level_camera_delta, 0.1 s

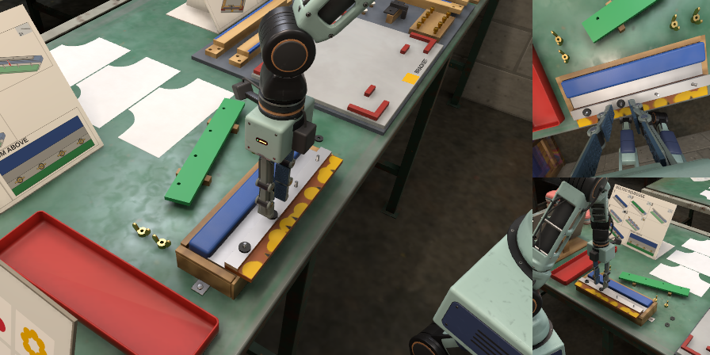R 44 589 552, 1 100 -1, 53 0 85, 34. Base. Camera 1520, 4 70 71, 100 -5 0

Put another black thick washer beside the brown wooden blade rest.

R500508500500500500500 B500500500
